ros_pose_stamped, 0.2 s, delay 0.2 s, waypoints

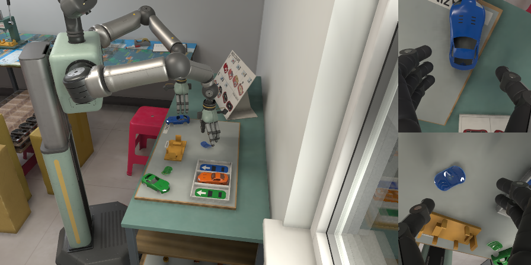R 586 -115 101, -4 -4 -100, 20 -98 4, 84, tips 0 -52 145, 23 50 146, 0 50 147, -23 102 130. L 514 175 110, -1 -3 -100, 8 100 -3, 86, tips 0 53 145, 23 -51 146, 0 -51 146, -23 -51 146. Base. Camera 223 -1397 995, 20 81 -55, 97 -23 2
right_pose: {position: {x: 0.5860, y: -0.1154, z: 0.1010}, orientation: {x: 0.995, y: 0.098, z: -0.020, w: 0.020}}
right_gripper: {position: 0.0839}
right_thumb: {thumb_x: 0.0000, thumb_y: -0.0516, thumb_z: 0.1452}
right_index: {index_x: 0.0230, index_y: 0.0496, index_z: 0.1465}
right_middle: {middle_x: 0.0000, middle_y: 0.0500, middle_z: 0.1468}
right_ring: {ring_x: -0.0230, ring_y: 0.1021, ring_z: 0.1295}
left_pose: {position: {x: 0.5136, y: 0.1749, z: 0.1105}, orientation: {x: -0.042, y: -0.999, z: 0.016, w: 0.004}}
left_gripper: {position: 0.0863}
left_thumb: {thumb_x: 0.0000, thumb_y: 0.0529, thumb_z: 0.1450}
left_index: {index_x: 0.0230, index_y: -0.0510, index_z: 0.1464}
left_middle: {middle_x: 0.0000, middle_y: -0.0511, middle_z: 0.1464}
left_ring: {ring_x: -0.0230, ring_y: -0.0507, ring_z: 0.1465}
base: {forward: 0.0000, left: 0.0000, turn_left: 0.000}

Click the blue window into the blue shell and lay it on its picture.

right_pose: {position: {x: 0.5870, y: -0.0908, z: 0.0744}, orientation: {x: 0.978, y: 0.205, z: -0.021, w: 0.024}}
right_gripper: {position: 0.0846}
right_thumb: {thumb_x: 0.0000, thumb_y: -0.0520, thumb_z: 0.1452}
right_index: {index_x: 0.0230, index_y: 0.0500, index_z: 0.1464}
right_middle: {middle_x: 0.0000, middle_y: 0.0504, middle_z: 0.1466}
right_ring: {ring_x: -0.0230, ring_y: 0.1025, ring_z: 0.1286}
left_pose: {position: {x: 0.5137, y: 0.1746, z: 0.1110}, orientation: {x: -0.037, y: -0.999, z: 0.017, w: 0.006}}
left_gripper: {position: 0.0857}
left_thumb: {thumb_x: 0.0000, thumb_y: 0.0529, thumb_z: 0.1452}
left_index: {index_x: 0.0230, index_y: -0.0509, index_z: 0.1469}
left_middle: {middle_x: 0.0000, middle_y: -0.0515, middle_z: 0.1462}
left_ring: {ring_x: -0.0230, ring_y: -0.0514, ring_z: 0.1465}
base: {forward: 0.0001, left: 0.0000, turn_left: 0.001}
